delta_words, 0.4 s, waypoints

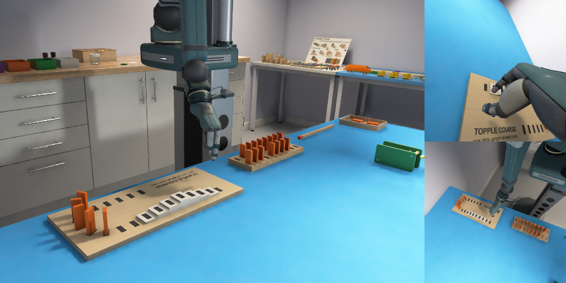R 4 342 936, 1 100 -2, 28 -2 -96, 17, tips 15 24 125, 15 69 126, 7 44 74. Base. Camera 433, 1 31 95, 100 -2 0

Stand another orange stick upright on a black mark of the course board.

R right 91 away 86 tipnear 5 ccw 27 tipleft 8 close 1t500499500i500500500m500500500 B500500500
